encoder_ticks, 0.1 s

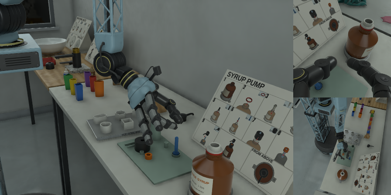R joints 42 44 -7 133 4 -53 94, 489 -513 174, 48 -67 -57, -80 -60 2, 18, tips 0 -22 175, 30 124 157, 0 19 178, -30 120 161. Torso joints 620. Camera 40 -1246 576, 41 84 -36, 90 -44 0
2524,2553,1972,3566,2098,1448,3118,18,0,-22,175,30,124,157,0,19,178,-30,120,161,620

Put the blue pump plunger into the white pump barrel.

2523,2606,1992,3602,2054,1351,3118,22,0,-24,176,30,125,156,0,21,178,-30,124,158,620
